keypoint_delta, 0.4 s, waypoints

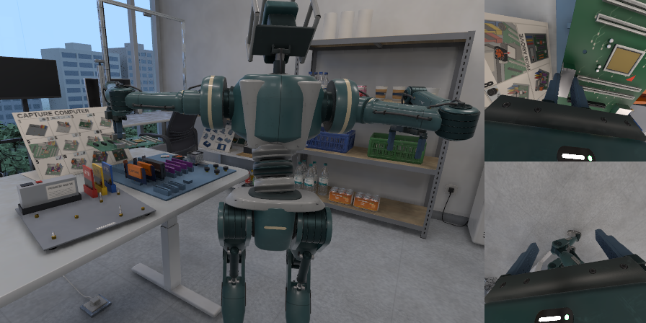R 621 245 1032, -1 100 1, 37 1 -93, 110. L -565 260 1272, 0 100 0, 70 0 -71, 21. Base. Camera 413, 1 28 96, 100 -3 0

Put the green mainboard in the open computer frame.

R500500500 L500499499486500513515500484
